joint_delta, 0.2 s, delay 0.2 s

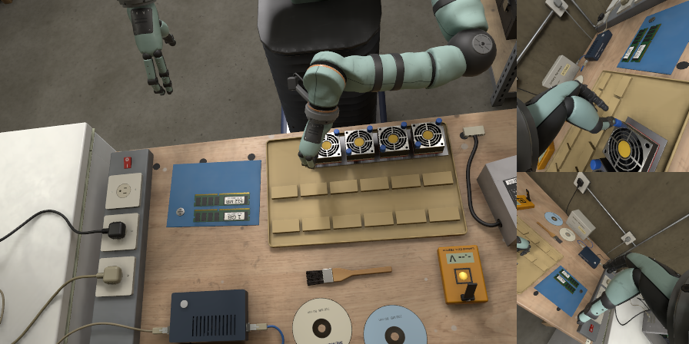R joints 120 86 -70 114 -118 108 -158, 445 -234 1245, 0 0 -100, 100 0 0, 81, tips 13 -10 103, 18 89 104, 3 90 105. L joints 72 31 -56 105 74 -104 91, 504 -13 953, 0 0 -100, -94 34 0, 7, tips 13 -26 104, 13 -54 106, 5 -37 62. Torso joints 239. Camera 932 75 1900, -38 -20 -90, -3 98 -20

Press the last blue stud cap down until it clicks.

R502501500501500501500500 L509503504506514489508502t500502501i500500500m500500500
